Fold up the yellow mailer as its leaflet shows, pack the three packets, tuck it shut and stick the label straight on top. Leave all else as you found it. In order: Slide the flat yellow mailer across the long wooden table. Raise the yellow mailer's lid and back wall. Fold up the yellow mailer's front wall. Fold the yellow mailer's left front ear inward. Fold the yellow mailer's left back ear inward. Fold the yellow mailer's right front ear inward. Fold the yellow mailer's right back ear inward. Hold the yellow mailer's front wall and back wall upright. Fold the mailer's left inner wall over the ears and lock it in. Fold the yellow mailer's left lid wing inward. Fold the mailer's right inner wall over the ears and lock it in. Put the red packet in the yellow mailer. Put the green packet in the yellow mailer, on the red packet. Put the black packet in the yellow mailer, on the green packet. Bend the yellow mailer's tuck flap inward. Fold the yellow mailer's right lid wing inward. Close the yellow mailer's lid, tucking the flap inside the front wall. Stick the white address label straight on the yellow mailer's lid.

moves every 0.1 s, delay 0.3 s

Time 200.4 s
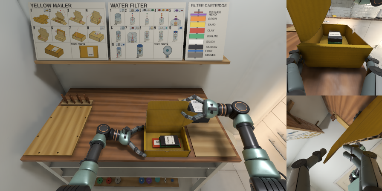C541 R551616359402509519493572431040t500472645i512529646m488530646e595618270 L502667343596528497497500400126t500584640i512419642m488421643e443628268 E500541

R500500492524498496500t500496502i500502501m500503502
R500501492524498496500t500501500i500499500m500499500
R499503491525498495500t500505499i500495499m500496500
R499504492526498495500t500511497i500491498m500492498
R499505493526498495500t500514495i500488497m500490497
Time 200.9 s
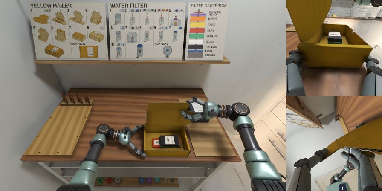C541 R551618357402509518501593463032t500476645i512526646m488525646e595618268 L502667343596528497497500400126t500584640i512419642m488420643e443628268 E500541

R500505494525498495500t500520492i500483495m500487496
R500506495525498494500t500522491i500482494m500488496
R500508496525498494500t500521491
R500509496525498495500t500520492i500486496m500492498
R501509497525498495500t500516494i500488497m500495500 L499499499500501500500
